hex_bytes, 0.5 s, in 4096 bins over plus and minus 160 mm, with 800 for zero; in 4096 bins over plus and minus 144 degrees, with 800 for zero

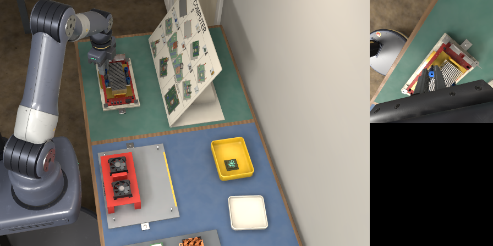R -201 1391 1255, 0 100 0, 40 0 92, 14. Base. Camera 2269, 5 80 60, 100 -6 0

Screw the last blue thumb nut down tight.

7DE8317FF7FE805B88EA0800800800
